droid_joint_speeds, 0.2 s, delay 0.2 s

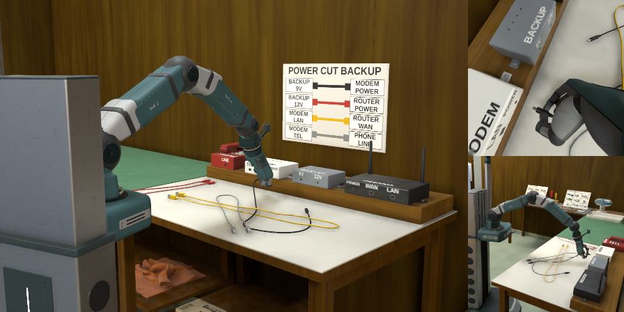R joints 9 54 70 33 119, 785 -94 53, 66 42 -62, -23 -67 -71, 0, tips 18 35 106, 19 56 108, 6 44 65. Torso joints 575. Base. Camera -864 -817 453, 88 44 -17, 45 -89 -1

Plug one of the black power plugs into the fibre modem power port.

[0.01, 0.16, -0.37, 0.23, 0.03, 1.00, 0.000, 0.000, 0.000, 0.000, 0.000, 0.000, 0.000, 0.000, 0.000, 0.000, 0.000, 0.000, 0.00]
